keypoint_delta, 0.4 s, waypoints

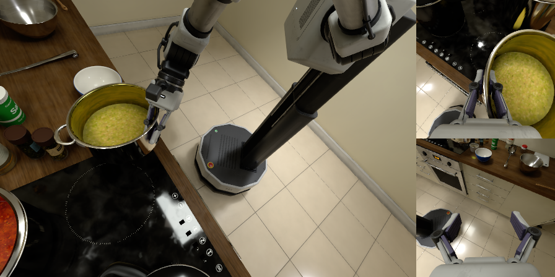R 70 349 1114, -43 57 -70, -89 -12 45, 96. L -37 449 263, -22 75 -62, -93 2 36, 9. Camera 626, 21 83 51, 97 -25 0

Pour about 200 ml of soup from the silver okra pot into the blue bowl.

R502500502499500499499500499 L478459571527499486510493491
